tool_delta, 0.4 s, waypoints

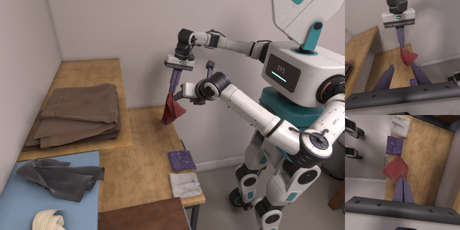R 11 501 973, -22 97 -9, -94 -23 -24, 2. L 60 446 800, -32 60 73, 95 21 24, 61. Base. Camera 1575, 1 55 83, 100 -3 0

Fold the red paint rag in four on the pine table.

R501511437499500500498 L498498502500500500500 B500500500
